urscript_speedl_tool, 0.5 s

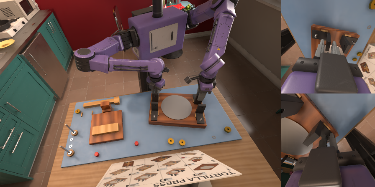R 36 641 547, 0 100 0, -79 0 61, 14. L 267 593 468, 0 100 -1, -12 0 -99, 26. Base. Camera 709, -7 76 65, 100 9 0

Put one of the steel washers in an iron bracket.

speedl(in_tool([-0.001, 0.000, 0.001, 0.00, 0.00, -0.02]), a=5) # right
rq_move(190) # right
speedl(in_tool([0.000, 0.000, 0.000, 0.00, 0.00, 0.00]), a=5) # left
rq_move(185) # left
set_base([0.000, 0.000, 0.000])
